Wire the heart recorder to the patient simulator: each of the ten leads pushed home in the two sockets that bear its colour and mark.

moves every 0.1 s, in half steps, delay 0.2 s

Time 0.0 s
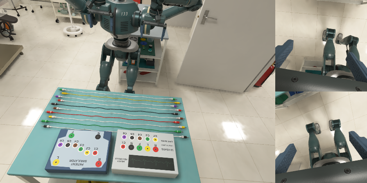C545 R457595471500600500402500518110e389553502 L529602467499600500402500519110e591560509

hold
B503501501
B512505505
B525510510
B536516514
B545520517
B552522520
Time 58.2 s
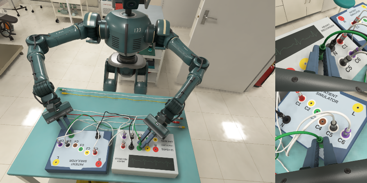C545 R439658339546575452428500431011e381607433 L516655326438555444433500574010e591612418

hold
hold
R500516500502500501500 L500514500501500498500
R500528500505500503500 L500526500503500497500
R498536501506500505500 L500532500505500496500
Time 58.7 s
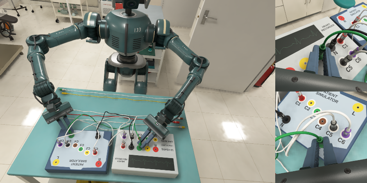C545 R439659339546575452428500431011e380607433 L516655326438554444433500574010e591612418

R498540501506500505500 L500536500
R498546501 L502540499506502494500
R498546501508500506500 L502542499
R498544501 L502544499
R498542501 L502542499
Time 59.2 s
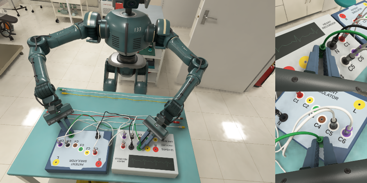C545 R439661339545575452427500431011e381609432 L516658326438555444433501574010e590614418

R498530501507498504500 L500530500507500496500
R498516501505498503500 L500516500505500496500
R498506501502500501500 L500506500504500499500
R500498500502500499500 L500498500502500499500
R500496500 L500496500500500500500
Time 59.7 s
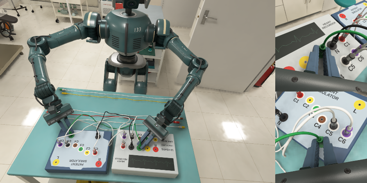C545 R439661339545575452428500431011e381609432 L516658326438555444433500574010e590614418

hold
hold
R500496500499500498510 L500496500500500500510
R500496500498500499508 L500496500498500501508
hold
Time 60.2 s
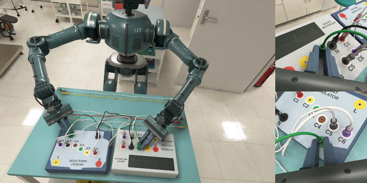C545 R439661339546576453428500431011e381609432 L516658326438555444433500574010e591614418

hold
R495498506 L506496505
R491486511 L517486516
R481464520504498505500e485470513 L535466531505502494500
R470442532509494516500 L552444547509506483500
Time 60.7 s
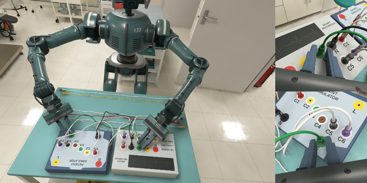C545 R438660339546575452428500431019e380609433 L517656327438555444433500574018e591613419

R464434538513488528500e492472507 L561438555513510467500e537424526
R464444540519484540500e507448496 L561450555518514451500
R463460543521480550507 L560466553522518441507
R463470549522478552500 L563478556523518437500
R461486556524480551500 L564488560523518437500
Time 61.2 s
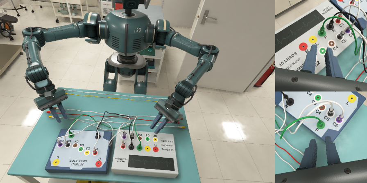C545 R430645349530589465436491424019e378599436 L531643340453576456441510580018e600598425

R461496556524480551500 L562494559523518437500
R461504556524480551500 L564502558525518438500
R461510556524478551500e516476491 L566508559525518438500
R461514556524478551500e516478491 L564514560525518436500
R463518557524480551500e517484488 L562518559523518437500
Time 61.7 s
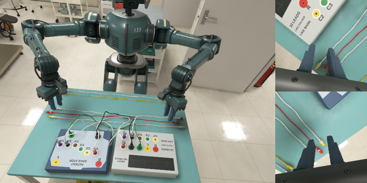C545 R419643364488598487459483410026e382588433 L548641356499598479465519592025e597585425

R464526555524480551500e520494483 L561524555523518439500
R467530550523480549500e523500480 L561530555525518438500
R472540544523480549500e530506474 L556540552523518439500e464498478
R476552537523480549500 L550552548523518439500
R482560524519484542500 L540564536518514449500
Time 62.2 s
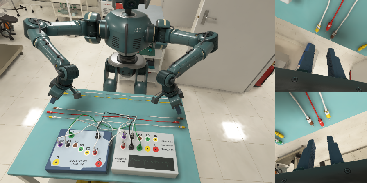C545 R409650378444583501484490402026e387585430 L565648371552585495492511599025e592580422

R491566513512490526500 L523576522512510469500
R495556506506494513500 L512568511506506486500
R499538502 L504548505
R500522500 L501526502
L500510500500500500500
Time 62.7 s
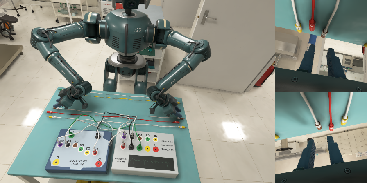C545 R406666383423564503497500400026e395593422 L573665378577564497504500600025e583588415

hold
hold
hold
hold
R492504502500500500494 L508504500500500500494
R484512503 L515510500
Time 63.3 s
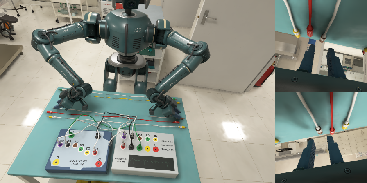C545 R406668383423564503496500400026e396594421 L573668378577564497504500600025e582590414

R485524500 L515524500e502508499
R490534501 L511534501e494512495
R496530501 L506530500e496518495
R498518501 L502520499e497512497
R500510500
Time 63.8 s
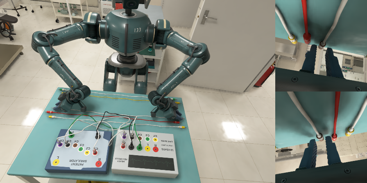C545 R403673384423564503496500400020e395597422 L576673378577564497504500600019e582592414

hold
L500504500
R500506500502500499481 L500504500501498502481
hold
hold
L499504498500502500500
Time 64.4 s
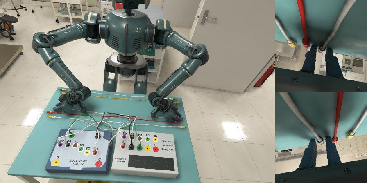C545 R403674383423564502496499400019e396598421 L576674379577564498503500600015e582593414

L499504498
hold
hold
R499486504 L499488498
R501462502501502496500 L499468496499500502500
